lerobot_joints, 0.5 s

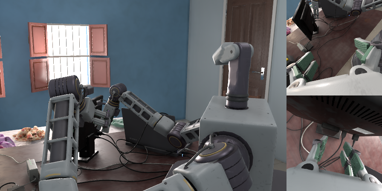R joints 48 35 -7 77 -148 99 173, 726 -497 189, 41 -5 -91, 5 -100 8, 50. L joints 65 44 -37 116 -78 83 -13, 495 56 375, 10 -73 -67, -98 -17 4, 112. Torso joints 250. Camera 20 887 668, 32 -93 -19, -95 -33 1
{"right_j1.pos": 48.1, "right_j2.pos": 34.5, "right_j3.pos": -6.8, "right_j4.pos": 77.0, "right_j5.pos": -148.3, "right_j6.pos": 98.8, "right_j7.pos": 172.9, "right_grip.pos": 45, "left_j1.pos": 64.6, "left_j2.pos": 44.1, "left_j3.pos": -36.7, "left_j4.pos": 115.8, "left_j5.pos": -78.1, "left_j6.pos": 83.1, "left_j7.pos": -12.6, "left_grip.pos": 100, "t1.pos": 250.1}

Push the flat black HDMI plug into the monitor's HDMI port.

{"right_j1.pos": 45.1, "right_j2.pos": 28.3, "right_j3.pos": -0.4, "right_j4.pos": 87.2, "right_j5.pos": -156.9, "right_j6.pos": 107.6, "right_j7.pos": 172.8, "right_grip.pos": 45, "left_j1.pos": 64.7, "left_j2.pos": 44.0, "left_j3.pos": -36.7, "left_j4.pos": 115.8, "left_j5.pos": -78.1, "left_j6.pos": 83.1, "left_j7.pos": -12.5, "left_grip.pos": 100, "t1.pos": 249.3}
